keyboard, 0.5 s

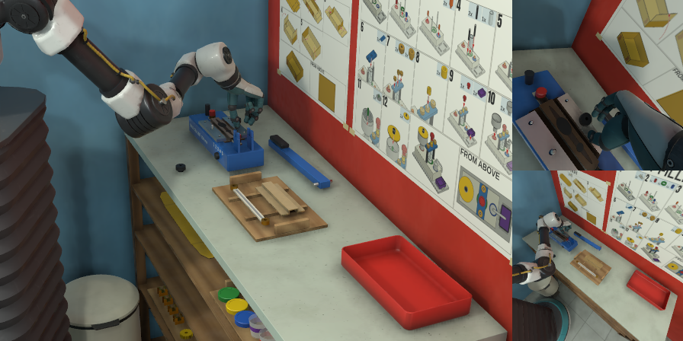R -34 779 1998, 0 100 1, 73 -1 69, 25, tips 14 27 125, 24 67 125, 6 66 125, -10 40 66, -21 39 59. Base. Camera 859, 0 42 91, 100 0 0

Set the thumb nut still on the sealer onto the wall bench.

> a15 w15 thumb 1 -1 0
